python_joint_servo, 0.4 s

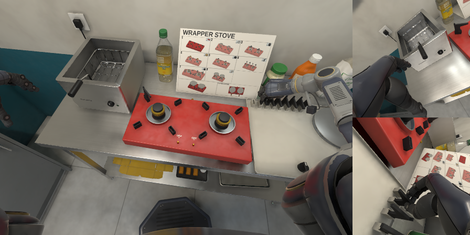R joints 68 66 -78 44 109 -70 -120, 541 -483 73, 39 -10 -91, 25 97 0, 2, tips 16 38 124, 24 55 125, 6 54 125, -10 40 62, -22 40 56. L joints 86 73 -57 108 80 -89 2, 422 380 312, 0 0 -100, -98 20 0, 96, tips 15 12 123, 21 -106 124, 4 -106 125, -13 -107 122, -28 -104 102. Torso joints 719. Base. Head -7 57. Camera 103 -9 667, 54 -6 -84, -12 -99 0
right.servo_j([1.184, 1.146, -1.369, 0.763, 1.895, -1.225, -2.095])
right.gripper.move(0.002)
right.move_thumb(0.016, 0.038, 0.124)
right.move_index(0.024, 0.055, 0.125)
right.move_middle(0.006, 0.054, 0.125)
right.move_ring(-0.010, 0.040, 0.062)
right.move_little(-0.022, 0.040, 0.056)
left.servo_j([1.503, 1.271, -0.988, 1.884, 1.397, -1.559, 0.034])
left.gripper.move(0.096)
left.move_thumb(0.015, 0.012, 0.123)
left.move_index(0.021, -0.106, 0.124)
left.move_middle(0.004, -0.106, 0.125)
left.move_ring(-0.013, -0.107, 0.122)
left.move_little(-0.028, -0.104, 0.102)
torso.move(0.719)
base.move(0.000, 0.000, 0.000)
head.move(-0.121, 0.999)

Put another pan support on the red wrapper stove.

right.servo_j([1.203, 1.176, -1.356, 0.814, 1.886, -1.249, -2.043])
right.gripper.move(0.000)
right.move_thumb(0.016, 0.048, 0.120)
right.move_index(0.023, 0.050, 0.123)
right.move_middle(0.006, 0.048, 0.122)
right.move_ring(-0.010, 0.041, 0.058)
right.move_little(-0.021, 0.041, 0.053)
left.servo_j([1.504, 1.270, -0.988, 1.885, 1.397, -1.559, 0.034])
